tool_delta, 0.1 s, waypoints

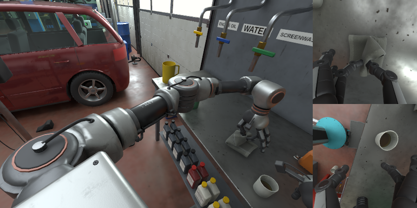R 376 455 118, 2 100 2, 71 -3 70, 79, tips 0 -49 145, 23 103 129, 0 48 147, -23 103 129. L 421 503 411, 3 100 -5, -60 5 80, 1, tips 0 9 144, 23 -78 145, 0 -10 146, -23 -78 145. Base. Camera 564, 0 61 80, 100 0 0

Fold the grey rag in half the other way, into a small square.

R500500500500500500501t500500500i500499501m500500500r500500500 L500490520499499500499t500479488i500497499m500534479r500497498 B500500500
